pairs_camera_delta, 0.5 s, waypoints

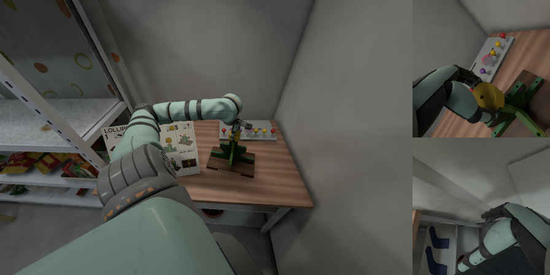R 276 540 261, -10 -46 88, 77 52 37, 81, tips 13 -10 103, 18 89 104, 3 90 105. L 128 -14 619, 3 76 65, -43 59 -68, 45, tips 13 -10 104, 18 -68 105, 3 -68 105. Base. Head 56 42. Camera 638, -5 -72 -70

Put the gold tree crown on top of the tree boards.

R: position x=+0 y=+0 z=+0 rotation rx=+0.1 ry=+0.0 rz=+0.0 | L: position x=+1 y=+7 z=+7 rotation rx=-0.1 ry=-0.7 rz=+1.4 grip=-14 thumb thumb_x=+2 thumb_y=-29 thumb_z=-7 index index_x=-1 index_y=+20 index_z=-4 middle middle_x=+1 middle_y=+10 middle_z=-2 | base forward=+0 left=+0 turn_left=+0.0 | head pan=-0.1 tilt=+0.0
